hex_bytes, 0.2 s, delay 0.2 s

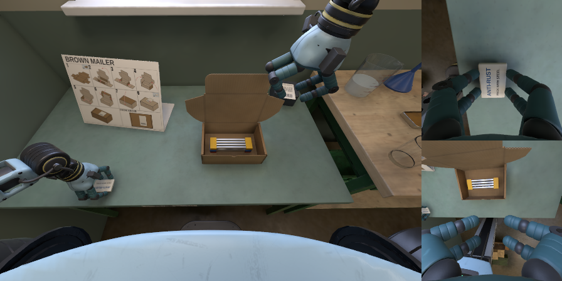R 175 237 274, -14 99 0, 99 14 -4, 33, tips 19 -25 109, 19 25 109, -19 25 109, -19 -25 110. L -397 554 159, 0 100 0, -2 0 100, 42, tips 19 31 130, 19 -28 130, -19 -27 130, -19 31 131. Base. Head 0 57. Camera 579, 0 84 54, 100 0 0

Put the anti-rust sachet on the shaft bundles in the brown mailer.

800800800800800800B388008008008008008008008008008008008008047F873E800800800C19800800800800800800800800800800800800800800800800800
